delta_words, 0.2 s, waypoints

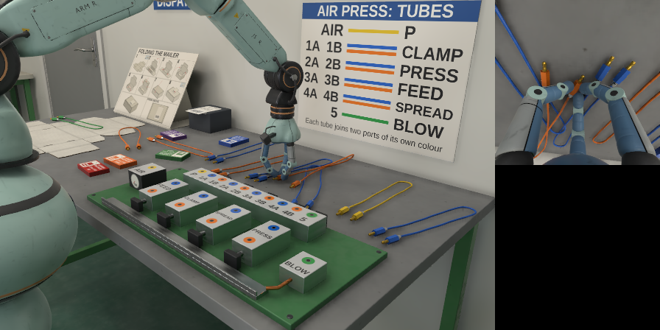R 87 398 1045, 0 100 0, -50 0 86, 9, tips 0 -15 146, 9 7 145, -9 7 145. Base. Camera 406, 0 34 94, 100 0 0

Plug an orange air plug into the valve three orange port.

R left 1 up 13 close 9t500505498i498497498m502497498 B500500500
